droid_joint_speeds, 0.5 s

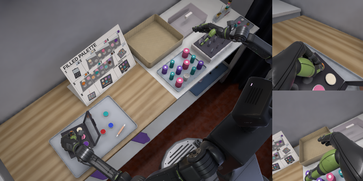R joints 17 70 2 119 -110 54 -95, 503 -306 295, 41 75 -52, 86 -51 -7, 96, tips 15 -12 123, 21 106 124, 4 106 125, -13 107 122, -28 104 102. L joints 28 50 -15 61 57 -32 51, 616 526 36, 55 -43 -71, -62 -78 -1, 0, tips 18 -41 124, 17 -51 125, 7 -44 72, -9 -40 64, -21 -39 57. Torso joints 385. Base. Camera 72 558 1378, 33 -32 -89, -67 -74 1

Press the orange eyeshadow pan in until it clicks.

[0.01, 0.00, -0.01, 0.00, 0.00, 0.00, 0.00, 0.00, 0.000, 0.000, 0.000, 0.000, 0.000, 0.000, 0.000, 0.000, 0.000, 0.000, 0.000, 0.000, 0.000, 0.000, 0.000, 0.01, -0.02, -0.01, -0.05, 0.02, 0.01, -0.04, 1.00, 0.000, 0.000, 0.000, 0.000, 0.000, 0.000, 0.000, 0.000, -0.011, -0.002, 0.000, -0.009, 0.001, -0.001, -0.006, 0.000, 0.000, 0.000, 0.000]
